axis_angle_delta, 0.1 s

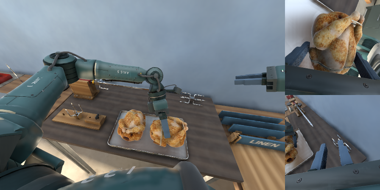R 586 -211 227, 30 84 -46, 94 -34 0, 26. L 365 28 84, -41 -39 -82, -81 -26 53, 101. Base. Camera 108 28 474, 70 25 -67, 34 -94 0

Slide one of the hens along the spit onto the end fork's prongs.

right position: 0.0 0.0 0.0
left position: 0.6 -0.3 2.4; rotation: -0.14 0.07 0.99 4.6; gripper: 9.0
base: 0.0 0.0 0.0
